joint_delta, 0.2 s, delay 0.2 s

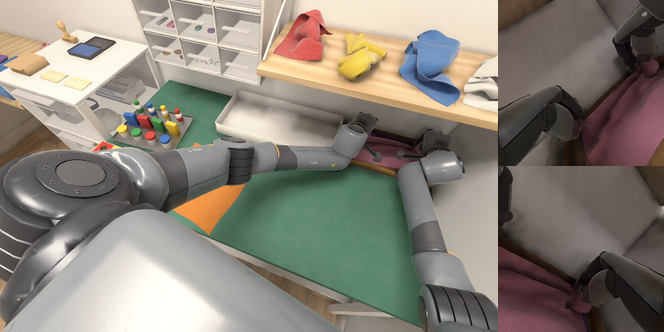R joints 35 12 -16 53 -20 -24 46, 798 -215 46, 48 -2 -88, 88 -4 48, 0, tips 16 50 120, 24 54 124, 6 56 125, -13 49 121. L joints 51 9 -63 45 -20 -35 89, 765 -36 43, 46 -6 -88, -88 10 -47, 0, tips 16 -49 120, 25 -58 124, 6 -57 124, -13 -54 121. Torso joints 588. Base. Camera 111 37 611, 48 29 -83, 52 -85 0

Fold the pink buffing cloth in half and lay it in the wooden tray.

R527492501438479530530500t506523486i498481491m500488494r500500500 L513479495440485531526500t506477486i498517492m500511495r500500500 B500500500
